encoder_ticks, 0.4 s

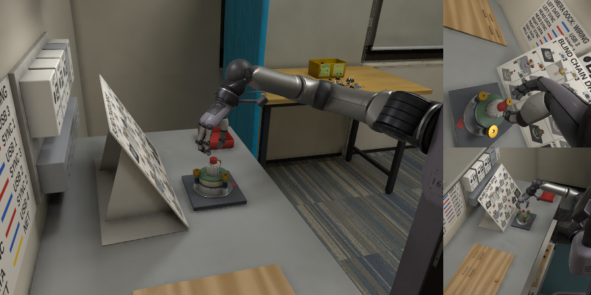R joints 122 106 75 102 -86 -72 -14, 402 -449 133, 0 1 -100, 98 19 0, 33, tips 13 18 104, 20 63 105, 5 64 104, -8 34 55. Torso joints 662. Base. Camera 872 263 546, -51 -74 -43, -83 56 4
3439,3251,2906,3212,1070,1228,1891,33,13,18,104,20,63,105,5,64,104,-8,34,55,662,0,0,2048

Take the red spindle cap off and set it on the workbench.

3421,3265,2866,3221,1062,1284,1880,34,12,15,104,20,63,105,5,63,105,-8,34,56,662,0,0,2048
